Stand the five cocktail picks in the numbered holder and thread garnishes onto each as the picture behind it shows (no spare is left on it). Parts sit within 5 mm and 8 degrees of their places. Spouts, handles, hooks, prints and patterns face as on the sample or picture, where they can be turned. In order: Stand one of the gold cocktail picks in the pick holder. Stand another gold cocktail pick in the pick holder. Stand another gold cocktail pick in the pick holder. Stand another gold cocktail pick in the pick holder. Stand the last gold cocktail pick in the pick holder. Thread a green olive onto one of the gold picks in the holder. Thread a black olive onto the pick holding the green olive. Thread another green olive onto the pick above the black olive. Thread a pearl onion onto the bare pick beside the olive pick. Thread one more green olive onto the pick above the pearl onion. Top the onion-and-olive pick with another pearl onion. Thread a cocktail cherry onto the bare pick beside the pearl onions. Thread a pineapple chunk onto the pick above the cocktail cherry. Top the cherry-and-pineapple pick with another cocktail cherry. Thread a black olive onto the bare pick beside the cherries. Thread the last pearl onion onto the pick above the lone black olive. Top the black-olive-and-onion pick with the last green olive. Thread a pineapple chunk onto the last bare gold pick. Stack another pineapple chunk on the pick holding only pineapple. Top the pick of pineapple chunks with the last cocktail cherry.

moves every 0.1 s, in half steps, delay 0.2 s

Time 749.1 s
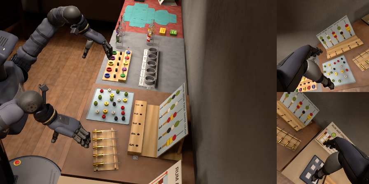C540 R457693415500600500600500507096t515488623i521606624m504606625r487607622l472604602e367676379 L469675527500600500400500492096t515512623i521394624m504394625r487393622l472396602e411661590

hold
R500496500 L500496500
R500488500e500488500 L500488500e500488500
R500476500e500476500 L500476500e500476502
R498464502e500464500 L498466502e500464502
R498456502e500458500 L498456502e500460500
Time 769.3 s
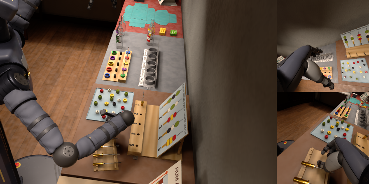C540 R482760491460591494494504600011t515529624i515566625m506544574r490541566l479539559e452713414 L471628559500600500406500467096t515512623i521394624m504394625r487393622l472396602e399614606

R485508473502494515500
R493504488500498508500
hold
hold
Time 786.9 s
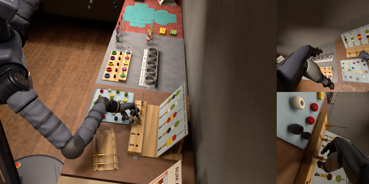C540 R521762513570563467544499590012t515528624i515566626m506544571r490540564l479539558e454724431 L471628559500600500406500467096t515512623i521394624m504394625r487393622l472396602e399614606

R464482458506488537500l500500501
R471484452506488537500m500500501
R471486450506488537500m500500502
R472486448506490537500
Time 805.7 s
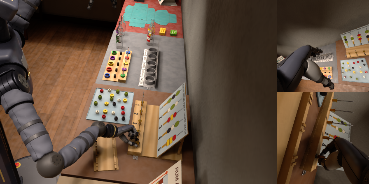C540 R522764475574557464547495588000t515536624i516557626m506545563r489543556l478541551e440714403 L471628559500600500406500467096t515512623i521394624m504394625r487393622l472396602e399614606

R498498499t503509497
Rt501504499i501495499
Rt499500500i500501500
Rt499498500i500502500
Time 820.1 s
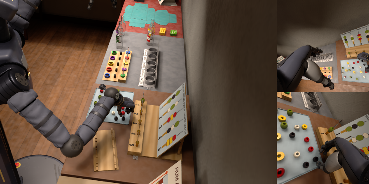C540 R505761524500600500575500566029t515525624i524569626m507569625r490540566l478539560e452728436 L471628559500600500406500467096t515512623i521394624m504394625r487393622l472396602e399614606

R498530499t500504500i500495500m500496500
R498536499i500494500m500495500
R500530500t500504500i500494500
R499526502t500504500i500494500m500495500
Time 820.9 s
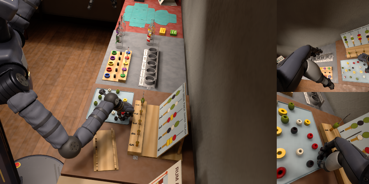C540 R505770524500600500575500566016t515530624i524561626m507562625r490540566l478539560e450731437 L471628559500600500406500467096t515512623i521394624m504394625r487393622l472396602e399614606

Rt500499500m500498500
R500502500t500510498i499494499m499498499r500500499l501500499
Rt501517495i498491498m499496497r500500497l501500497
Rt501512497i499493499m500498498
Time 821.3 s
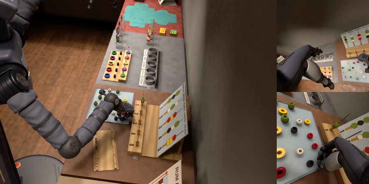C540 R505770524500600500575500566015t515529625i524559625m507558625r490540566l478539560e450731437 L471628559500600500406500467096t515512623i521394624m504394625r487393622l472396602e399614606

Rt501512497i499493498m500496498r500500497l501500497
Rt501513496i499492497m500495498r500500497l501500497
R500502500t501514496i498491497m500494498r500500497
Rt502514496i498492497r500500497l500500498
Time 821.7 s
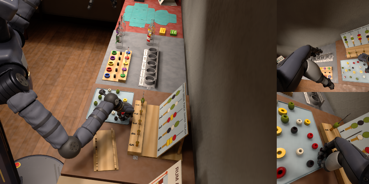C540 R505770524500600500575500566011t515532624i524558626m506558625r490540563l479539557e450731437 L471628559500600500406500467096t515512623i521394624m504394625r487393622l472396602e399614606

Rr500500497l500500498
Rt502517495i498491497m499494497
Rt502518494i498490496m499493496r500501497l500501498
R499490502t503519493m499492496
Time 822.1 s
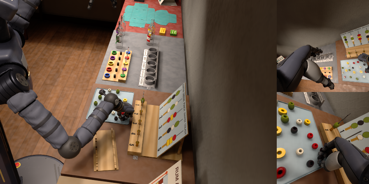C540 R505770524500600500575499566010t514532624i524557625m507558625r491540559l479539553e449731437 L471628559500600500406500467096t515512623i521394624m504394625r487393622l472396602e399614606

R500472500498502499500t503520493i498489496
R503444503500504500500r499501499l500501499
R508422507500506500500
R516412515500508500500r499501499
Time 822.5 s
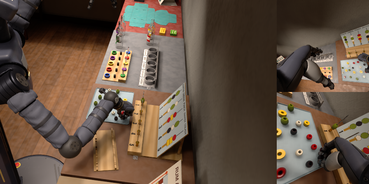C540 R505767524500600500576500566009t515533624i524557625m506557624r491541557l479540552e450730437 L471628559500600500406500467096t515512623i521394624m504394625r487393622l472396602e399614606

R524410526500508500500
R534414533499508502500
R539418537499508502500
R546428543500508500500
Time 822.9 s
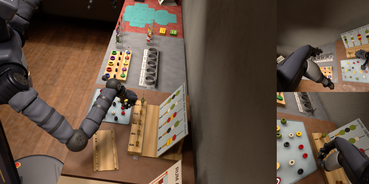C540 R509748528500600500579500561009t515533624i525557625m506557624r490542556l478541551e456726442 L471628559500600500406500467096t515512623i521394624m504394625r487393622l472396602e399614606

R555442552501508498500e538454568
R562462558498508499500i497488495r500501499l500501500e532454574
R563484561500508500500e523458576
R557498554501508498500
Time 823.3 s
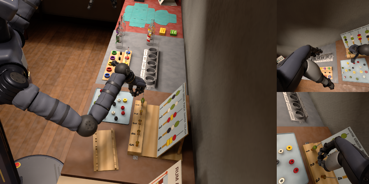C540 R520734538500600500583500556009t515533624i525557625m506557624r490542556l478541551e465717455 L471628559500600500406500467096t515512623i521394624m504394625r487393622l472396602e399614606

R542504540501506498500
R526504524
hold
R502502501
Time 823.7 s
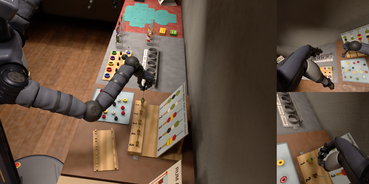C540 R531734548499600499585501552009t515533624i524556625m506557624r490543556l478542551e469709469 L471628560500600500406500467096t515512623i521394624m504394625r487393622l472396602e399614606

hold
hold
R500510500
R498520499
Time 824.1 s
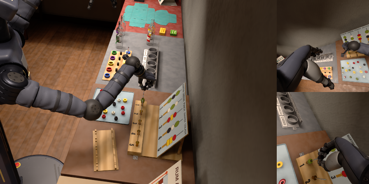C540 R531734548500600500585500552009t515533624i524556625m506557624r490543556l478542551e469708471 L471628559500600500406500467096t515512623i521394624m504394625r487393622l472396602e399614606

R499526498
R501528498
R501538498t503519493m500493497
R500552500
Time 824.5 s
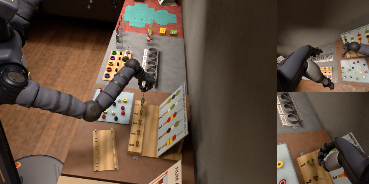C540 R531737548500600500585500553009t514533624i524556625m506557624r490543556l478542551e468710471 L471628559500600500406500467096t515512623i521394624m504394625r487393622l472396602e399614606

R500558500
R500556500
R500546500
R499536498
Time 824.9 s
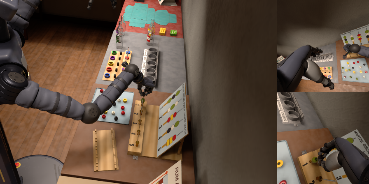C540 R531746549500600500585500552009t514533624i524556625m506557624r490543556l478542551e466713471 L471628559500600500406500467096t515512623i521394624m504394625r487393622l472396602e399614606

R499522498
hold
hold
hold
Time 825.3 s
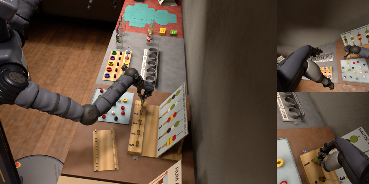C540 R531751549500600500585500553009t514533624i524556625m506557624r490543556l478542551e465716470 L471628559500600500406500467096t515512623i521394624m504394625r487393622l472396602e399614606

R501508498t502514495i497491496m500495498
R501506498t501505499i499497499m500498500
Rt500499500i500501500m500501500
R500506500t500498500i501502500m500502500
